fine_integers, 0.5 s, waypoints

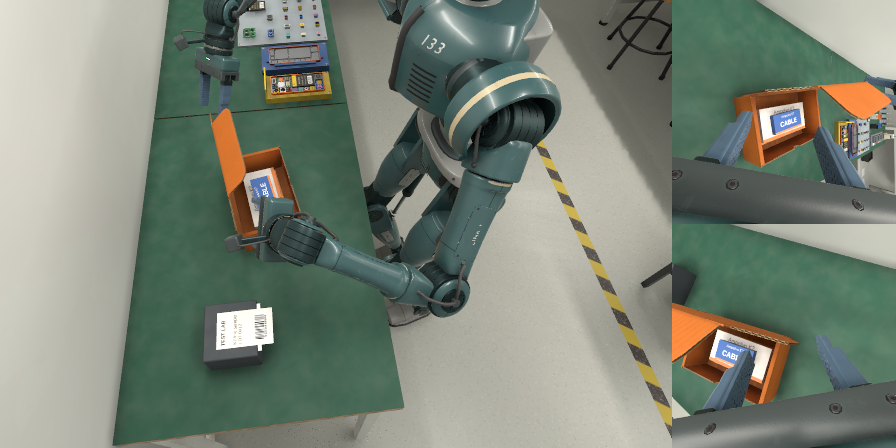R 534 -176 206, 34 43 -84, 52 -83 -22, 68. L 488 178 222, 32 -69 -65, -31 -72 62, 68. Base. Camera 454 647 952, -14 -50 -86, -97 26 0
53382,-17578,20609,-26302,-6651,-6414,6812,48763,17806,22184,23312,-2239,5428,6754,0,0,0

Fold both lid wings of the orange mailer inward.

53380,-17582,20601,-26301,-6651,-6414,6812,50745,17773,21076,26334,-4149,6525,6754,12,-7,4
